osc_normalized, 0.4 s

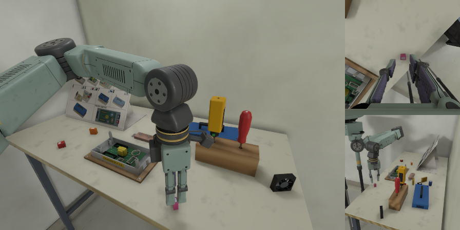R 500 -212 868, 0 0 -100, -79 -62 0, 35. Base. Camera 274 -333 1182, 80 42 -43, 46 -89 -3

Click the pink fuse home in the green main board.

[-0.003, -0.019, -0.025, -0.001, 0.003, 0.014, 0.42, 0.000, 0.000, 0.000]
